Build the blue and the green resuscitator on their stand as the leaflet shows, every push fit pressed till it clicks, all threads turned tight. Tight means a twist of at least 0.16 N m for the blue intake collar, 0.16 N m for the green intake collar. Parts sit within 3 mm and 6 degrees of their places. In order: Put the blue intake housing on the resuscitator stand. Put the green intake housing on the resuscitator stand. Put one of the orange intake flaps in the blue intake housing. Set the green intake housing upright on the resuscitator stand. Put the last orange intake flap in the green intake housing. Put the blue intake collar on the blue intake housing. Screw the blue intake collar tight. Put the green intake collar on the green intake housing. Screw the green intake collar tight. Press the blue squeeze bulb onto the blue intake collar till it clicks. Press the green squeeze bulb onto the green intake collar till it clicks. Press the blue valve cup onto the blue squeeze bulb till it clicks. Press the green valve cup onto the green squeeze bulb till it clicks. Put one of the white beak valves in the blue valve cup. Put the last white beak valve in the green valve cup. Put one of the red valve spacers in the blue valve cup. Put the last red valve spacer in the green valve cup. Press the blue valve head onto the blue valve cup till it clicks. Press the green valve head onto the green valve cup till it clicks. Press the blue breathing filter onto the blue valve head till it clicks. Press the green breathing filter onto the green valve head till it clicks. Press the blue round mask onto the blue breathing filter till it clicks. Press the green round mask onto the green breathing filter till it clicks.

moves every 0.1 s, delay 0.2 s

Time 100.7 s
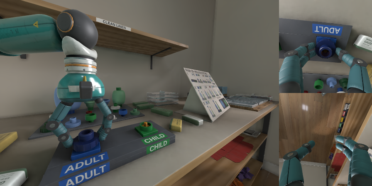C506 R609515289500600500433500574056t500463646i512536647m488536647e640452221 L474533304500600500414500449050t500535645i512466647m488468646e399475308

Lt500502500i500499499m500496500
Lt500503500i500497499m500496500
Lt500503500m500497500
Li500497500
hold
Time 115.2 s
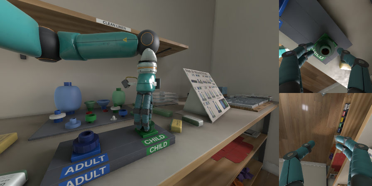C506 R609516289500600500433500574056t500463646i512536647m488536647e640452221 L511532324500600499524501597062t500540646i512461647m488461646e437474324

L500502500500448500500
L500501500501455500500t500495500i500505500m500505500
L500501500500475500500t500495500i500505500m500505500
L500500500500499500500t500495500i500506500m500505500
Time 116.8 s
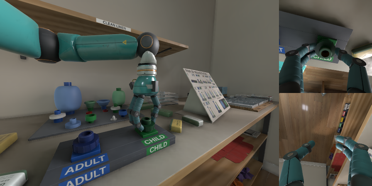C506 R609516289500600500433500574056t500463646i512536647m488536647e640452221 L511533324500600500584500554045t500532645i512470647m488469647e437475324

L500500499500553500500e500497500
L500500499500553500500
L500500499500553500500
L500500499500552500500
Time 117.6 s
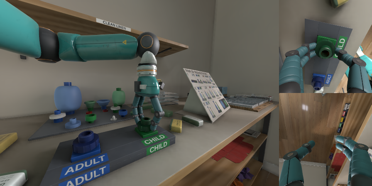C506 R609516289500600500433500574056t500463646i512536647m488536647e640452221 L511534324500600500551500414045t500531645i512470647m488469647e436474324

L500500500500552500500
L500500500501552500500t500489497i500509498m500509498
L500500500500553500500t500497500i500502500m500502500
L500500500500547501500t500501500i500499500m500499500
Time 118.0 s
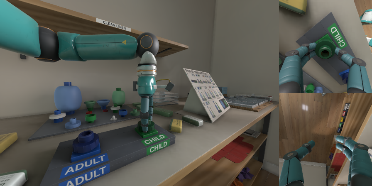C506 R609516289500600500433500574056t500463646i512536647m488536647e640452221 L511534323500600500473500404045t500531645i512470647m488469647e436474324

L500500500500526500500t500502500i500498500m500498500
L500500500500508500500t500503500i500497500m500497500
Lt500505500i500494500m500495500
Li500495500m500495500
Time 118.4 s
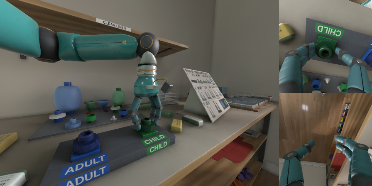C506 R609516289500600500433500574056t500463646i512536647m488536647e640452221 L511534324500600500422500438049t500534645i512468647m488467647e436474324

Lm500497500
L500500500500497500500
L500500500500492500500
L500500500500480500500
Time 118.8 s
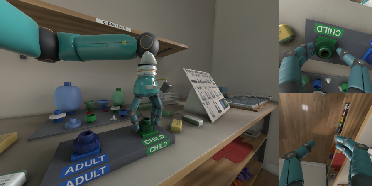C506 R609516289500600500433500574056t500463646i512536647m488536647e640452221 L511534324500600500421500438058t500538645i512463647m488463647e436474324

L500500500500464500500
L500500500500453500500e500498500
L500500500500449500500
L500500500500449500500
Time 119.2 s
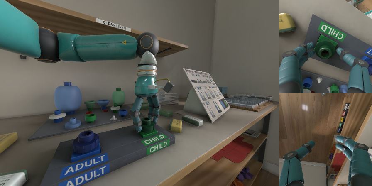C506 R609516289500600500433500574056t500463646i512536647m488536647e640452221 L511534324500600500445500417058t500538645i512463647m488462647e436475324

L500500500500449500500
L501500500500448499500
L501500500500448499500e500498500
L500500500500449500500
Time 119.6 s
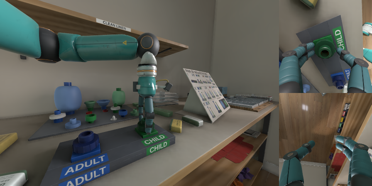C506 R609516289500600500433500574056t500463646i512536647m488536647e640452221 L511534324500600500519500402059t500538645i512463647m488462647e437475324

L500500500500449500500
L500500500500448500500
L500500500500448500500
L500500500500449500500
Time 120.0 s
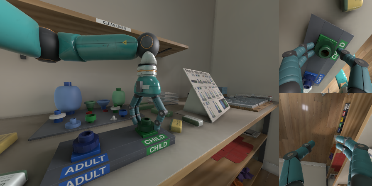C506 R609516289500600500433500574056t500463646i512536647m488536647e640452221 L511534324500600499583499444059t500538645i512463647m488462647e436474324

L500500500500449500500e501498500
L500500501500448500500
L500500501500448500500
L500500500500449500500
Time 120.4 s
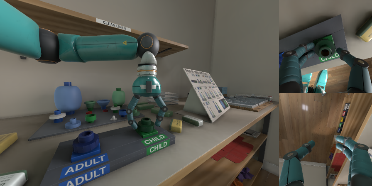C506 R609516289500600501433499574056t500463646i512536647m488536647e640452221 L511534323500600499598500519059t500538645i512463647m488462647e437475324

L500500500500449500500
L500500500500448500500
L500500500500448500500e499498500
L499500500500449500500
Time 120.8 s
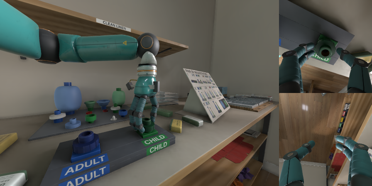C506 R609516289500600500433500574056t500463646i512536647m488536647e640452221 L511534324500600499556500583059t500538645i512463647m488462647e436475324

L499500500500449500500
L500500500500449500500t500495500i500505500m500505500
L500500500500448500500
L500500500500458500500t500495500i500505500m500505500e500498501
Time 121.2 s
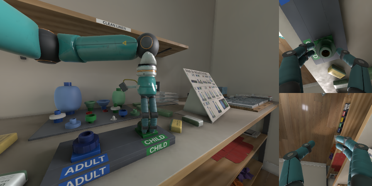C506 R609516289500600500433500574056t500463646i512536647m488536647e640452221 L511534324500600499481501598059t500538645i512463647m488462647e436475324

L500500500500479500500t500495500i500505500m500505500
L500500500500505500500t500498500i500505500m500505500
L500499500500531500500t500501500i500501500m500505500
L500501500500547500500t500496499i500503499m500502499
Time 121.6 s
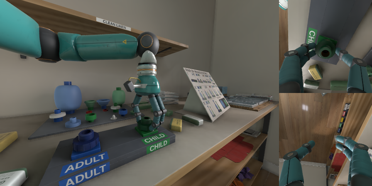C506 R609515289500600500433500574056t500463646i512536647m488536647e640452221 L511533324500600499430500572049t500534646i512468647m488468647e436474324

L500501500500552500500t500488497i500507498m500506498
L500500500500552500500t500482495i500512497m500510497
L500500500500553500500t500482495i500512497m500512497
L501500500500553500500i500513497e501496500
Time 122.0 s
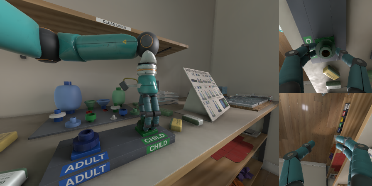C506 R609515289500600501433499574056t500463646i512536647m488536647e640452221 L511533324500600499484501599047t500533645i512469647m488470646e436475324

L501500500500553500500t500483496
L500500500500553500500
L500500499500553500500
L500499499500552500500
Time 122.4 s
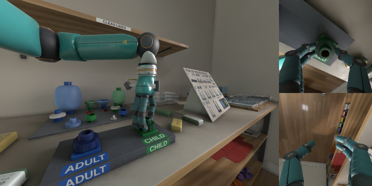C506 R609515289500600500433500574056t500463646i512536647m488536647e640452221 L511533324500600499560500580045t500532645i512470646m488470646e436474324

L500500499500552500500
L500500500500553500500
L500500500500553500500e501497500
L501500499500553500500
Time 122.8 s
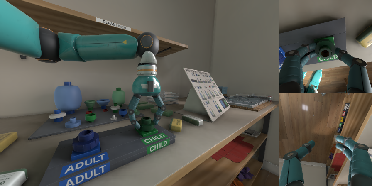C506 R609515289500600500433500574056t500463646i512536647m488536647e640452221 L511533324500600499599500513045t500532645i512469646m488470646e436474324

L500500499500553500500
L500500499500553500500
L500500500500553500500
L500500500500552500500
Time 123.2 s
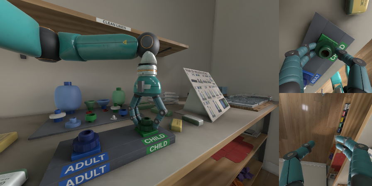C506 R609515289500600500433500574056t500463646i512536647m488536647e640452221 L511534324500600500578500437045t500531645i512469646m488470646e437474324

L500500499500552500500e500497500
L500500499500553500500
L500500500500553500500
L500500500500553501500t500491498i500507499m500507499
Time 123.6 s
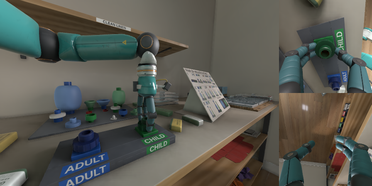C506 R609515289500600500433500574056t500463646i512536647m488536647e640452221 L511534324500600500509500400045t500531645i512469646m488470646e436474324

L500500500500553501500t500499500i500501500m500501500
L500500500500543500500t500501500i500499500m500499500
L499500500500522500500t500502500i500497500m500497500
Lt500503500i500496500m500496500
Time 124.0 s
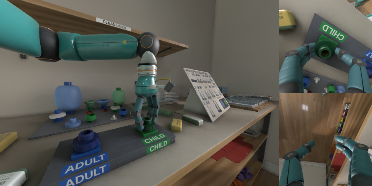C506 R609515289500600500433500574056t500463646i512536647m488536647e640452221 L511533324500600500435500424046t500532645i512469647m488469646e436474324

Lt500505500i500495500m500495500
Lm500495500
Lm500497500
L500500500500495500500i500499500m500499500
